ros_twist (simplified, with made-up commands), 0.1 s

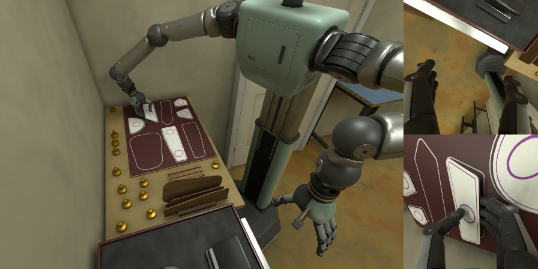R 335 -621 883, -35 13 -93, 87 -33 -37, 21, tips 0 -20 145, 23 19 147, 0 19 147, -23 19 147. L 379 381 1116, -1 0 -100, 0 -100 0, 126, tips 0 76 145, 23 -74 147, 0 -74 147, -23 -74 147. Base. Camera 758 417 1676, -47 -57 -67, -78 63 2

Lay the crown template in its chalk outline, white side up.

right_twist: {linear: {x: 0.045, y: -0.013, z: 0.014}, angular: {x: 0.00, y: 0.00, z: 0.00}}
right_gripper: {position: 0.020}
right_thumb: {thumb_x: 0.000, thumb_y: 0.000, thumb_z: 0.000}
right_index: {index_x: 0.000, index_y: 0.000, index_z: 0.000}
right_middle: {middle_x: 0.000, middle_y: 0.000, middle_z: 0.000}
right_ring: {ring_x: 0.000, ring_y: 0.000, ring_z: 0.000}
left_twist: {linear: {x: 0.000, y: 0.000, z: 0.000}, angular: {x: 0.00, y: 0.00, z: 0.00}}
left_gripper: {position: 0.126}
left_thumb: {thumb_x: 0.000, thumb_y: 0.000, thumb_z: 0.000}
left_index: {index_x: 0.000, index_y: 0.000, index_z: 0.000}
left_middle: {middle_x: 0.000, middle_y: 0.000, middle_z: 0.000}
left_ring: {ring_x: 0.000, ring_y: 0.000, ring_z: 0.000}
cmd_vel: {linear: {x: 0.000, y: 0.000}, angular: {z: 0.00}}
